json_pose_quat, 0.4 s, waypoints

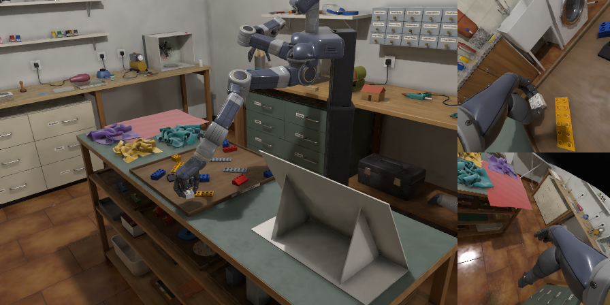R 303 -497 311, 0 0 -100, 100 0 0, 96, tips 15 -12 123, 21 106 124, 4 106 125, -13 107 122, -28 104 102. L 500 684 48, 0 0 -100, -89 -46 0, 26, tips 15 -26 124, 24 -67 125, 6 -66 125, -9 -40 62, -21 -40 56. Base. Camera 171 1853 707, 14 -91 -39, -99 -13 -5
{"right": {"position": [0.303, -0.497, 0.311], "rotation": [0.000, -0.707, -0.707, 0.000], "gripper": 0.096, "thumb": [0.015, -0.012, 0.123], "index": [0.021, 0.106, 0.124], "middle": [0.004, 0.106, 0.125], "ring": [-0.013, 0.107, 0.122], "little": [-0.028, 0.104, 0.102]}, "left": {"position": [0.500, 0.684, 0.048], "rotation": [0.001, 0.856, -0.518, 0.000], "gripper": 0.026, "thumb": [0.015, -0.026, 0.124], "index": [0.024, -0.067, 0.125], "middle": [0.006, -0.066, 0.125], "ring": [-0.009, -0.040, 0.062], "little": [-0.021, -0.040, 0.056]}, "base": [0.000, 0.000, 0.000]}

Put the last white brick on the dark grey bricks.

{"right": {"position": [0.303, -0.498, 0.311], "rotation": [0.001, -0.707, -0.707, -0.001]}, "left": {"position": [0.412, 0.670, 0.086], "rotation": [-0.001, 0.852, -0.524, -0.001], "gripper": 0.011, "thumb": [0.018, -0.054, 0.114], "index": [0.022, -0.052, 0.121], "middle": [0.005, -0.052, 0.119], "ring": [-0.009, -0.041, 0.057], "little": [-0.021, -0.041, 0.053]}}
